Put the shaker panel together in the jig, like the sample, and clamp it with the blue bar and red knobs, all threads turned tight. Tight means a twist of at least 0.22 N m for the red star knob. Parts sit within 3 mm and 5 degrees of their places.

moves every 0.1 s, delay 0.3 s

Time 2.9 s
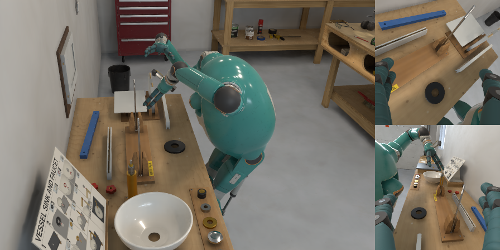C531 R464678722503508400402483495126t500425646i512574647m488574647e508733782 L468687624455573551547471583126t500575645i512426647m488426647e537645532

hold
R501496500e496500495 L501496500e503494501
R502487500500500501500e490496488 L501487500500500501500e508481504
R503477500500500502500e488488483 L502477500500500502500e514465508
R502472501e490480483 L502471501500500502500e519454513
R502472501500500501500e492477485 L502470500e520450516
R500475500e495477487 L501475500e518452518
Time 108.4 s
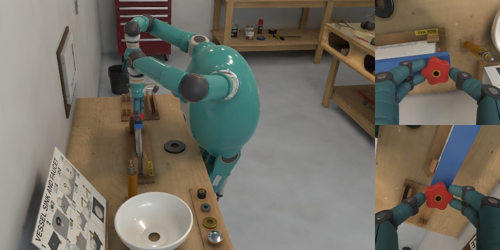C531 R437687672500600501409500459034t500474644i512525646m488525646e446640745 L454687576498600500479500402034t500526645i512474646m488474646e508632523

R500502500500558499500 L500501501499557500500t500482494i500515495m500514496
R500502500501557499500e503490500 L500501501500557500500i500515496
R500502500501557499500t500520494i500485496m500484496 L500501501500557500500i500514496
R500502500500558500500t500519494m500485496 L500501501500558500500e498502500
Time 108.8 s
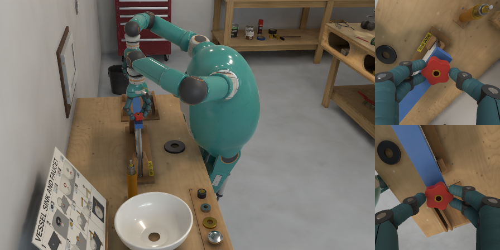C531 R437687672500600500409500541034t500474645i512525646m488526646e447637745 L453687576498600501414499450035t500526645i512474646m488474646e507634522

R500502500500558500500i500486496 L500501501500558500500
R500502500500557500500t500518494 L501501501500557500500
R501502500500557499500m500486496e504491500 L501501500500557500500
R501502500500557499500 L501501500500557500500
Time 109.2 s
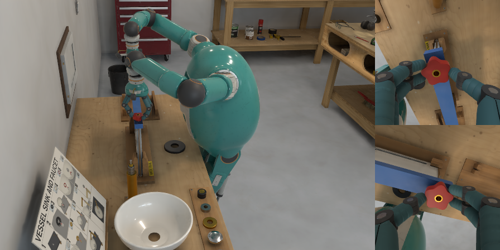C531 R437687672500600501470499595035t500474645i512525646m488526646e449633745 L453687576499600502405499532035t500526645i512474646m488474646e506635522

R501502500500558499500i500487496 L501501500500557500500
R501502500500558500500 L501501500500557500500
R501502499500557500500e504490499 L501501500500557500500e498503500
R501502499500557499500 L501501500500557500500
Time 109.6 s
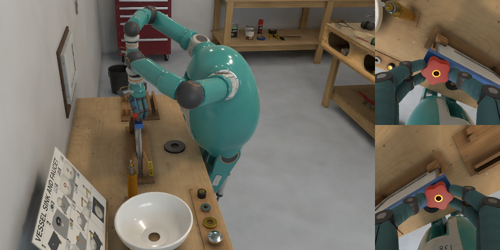C531 R436687672501600501550499586035t500474645i512525646m488526646e450629745 L454687577501600501460499592035t500526645i512474646m488474646e504638522

R501502499500557499500 L501501499500557500500
R501502499500557499500 L501501499500557500500
R501502499500558500500e504490498 L500501499500558500500e499504499
R501502498500558500500 L500501499500558500500
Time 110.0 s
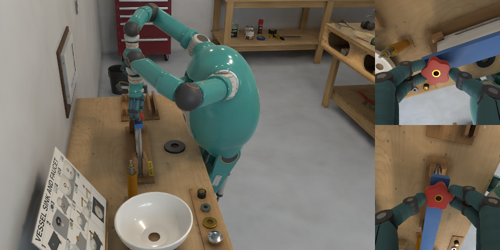C531 R436687673501600500598499520035t500474645i512525646m488526646e452626745 L454687577501600500541500591035t500526645i512474646m488474646e503640522

R501502498500557500500t500514496i500489497m500489497 L500501499500557500500t500487496i500511497m500510497
R501502498500557499500t500505499i500496499m500496499 L500501499500557500500t500496499i500504499m500504499
R500502498500555499500t500499500i500501500m500501500e504490497 L500501499500554500500t500501500i500499500m500499500
R500502498500540500500t500499500i500503500m500503500 L500501499500539500500t500502500i500498500m500498500
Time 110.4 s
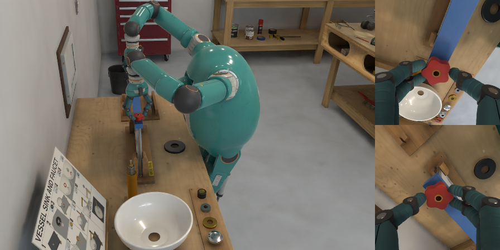C531 R436687673500600501580500440035t500474645i512525646m488526646e454622745 L454687576500600499595500530035t500526645i512474646m488474646e502642522

R500501499500519500500t500498500i500504500m500504500 L500501499500519500500t500503500i500497500m500497500
R500500499500485500500t500498500i500504500m500504500 L500501500500487500500t500503500i500497500m500497500e502496500
R500500500499456500500t500498500 L500500501500458500500
R500500500499442500500m500501500 L500499501500444500500t500502500m500498500
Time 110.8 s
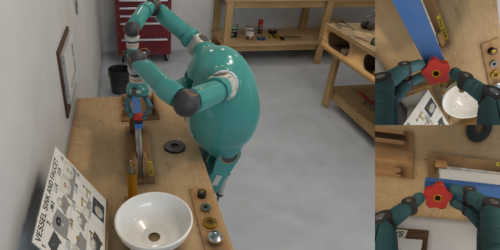C531 R437688672500600501527501404040t500471645i512527646m488528646e455619744 L454687576499600498594500466039t500528645i512472646m488472646e502644521

R500501500500440500500 L499500501501441500500t500502500i500499500
R499501499500440500500t500499500i500501500m500501500e496508500 L499500500501441500500e503493501
R500500499500439500500 L499500500500441500500i500499500m500499500
R500500500500439501500i500502501 L500500500500442500500
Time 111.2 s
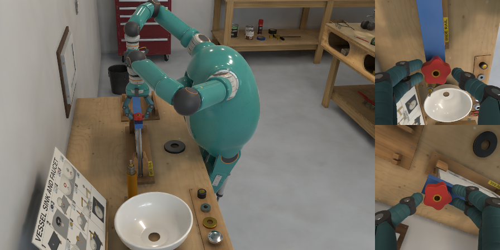C531 R437687672500600500578500437045t500469645i512530646m488531646e453623745 L454687576500600499597500524045t500531645i512469646m488469646e502642522

R500502500500439501500m500501501 L500501501500442500500
R500500500500440500500t500499500e496508500 L499500501500442500500e502493501
R500500500500439500500 L499500500500441500500
R500500500500439500500 L499500500500441500500
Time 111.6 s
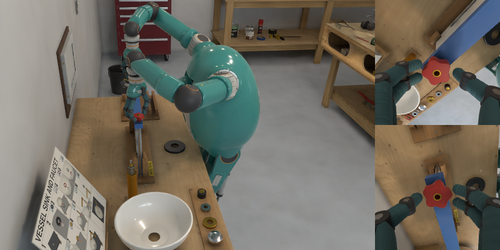C531 R437688672500600500598500521047t500468645i512532646m488531646e451627745 L454687576501600500545500589047t500532645i512469646m488469646e504640522

R501500500500439500500e496508500 L500500500500441500500
R500500500500439500500 L499500500500442500500
R500501500500439500500 L499501499500442500500e504493500
R500500500500440501500 L499500499500442500500
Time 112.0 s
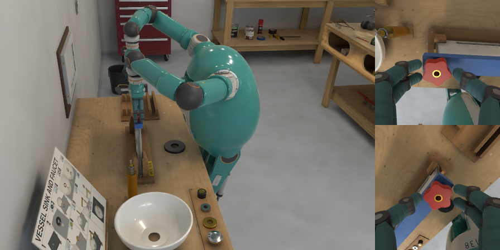C531 R437687672501600501544499590048t500467645i512532647m488532647e449631745 L454687577500600501461499592047t500532645i512468646m488468646e504637522

R501500500499439500500e498507500 L500500499500441500500
R501500500500439500500 L500500500501441500500
R500500500500440500500 L500500499500442500500
R500501500500439500500 L500501499500441500500
